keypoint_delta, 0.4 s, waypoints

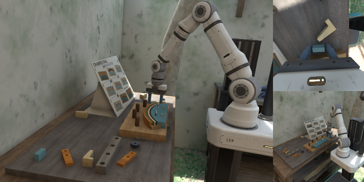R 137 410 1315, -1 100 0, 94 1 -34, 55. Base. Camera 457, 2 25 97, 100 -7 0

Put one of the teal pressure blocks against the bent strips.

R499500501540501484464500511 B500500500
